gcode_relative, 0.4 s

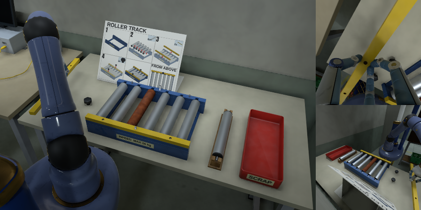R 474 352 106, -1 -1 -100, 14 -99 1, 16, tips 0 -24 146, 6 10 141, -6 10 141. Base. Camera -332 -387 841, 72 24 -65, 33 -94 2

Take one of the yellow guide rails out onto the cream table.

G91 G1 X-13.2 Y33.9 Z-65.4 A0.0 B-0.1 C-6.3 S1.3
